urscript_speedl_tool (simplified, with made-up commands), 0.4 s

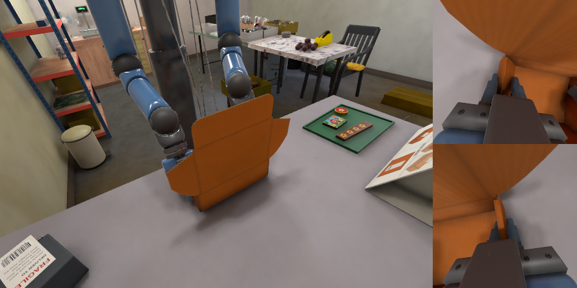R -108 467 372, 26 84 -47, -87 0 -49, 14. L 85 440 491, 17 87 -45, -86 -10 -51, 31. Base. Camera 495, -5 61 79, 100 9 0

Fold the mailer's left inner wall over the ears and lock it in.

right: speedl(in_tool([0.000, 0.000, 0.000, 0.00, 0.00, 0.00]), a=5)
right: rq_move(219)
left: speedl(in_tool([0.014, -0.029, 0.025, 0.37, 0.21, 0.24]), a=5)
left: rq_move(217)
set_base([-0.001, 0.000, -0.002])
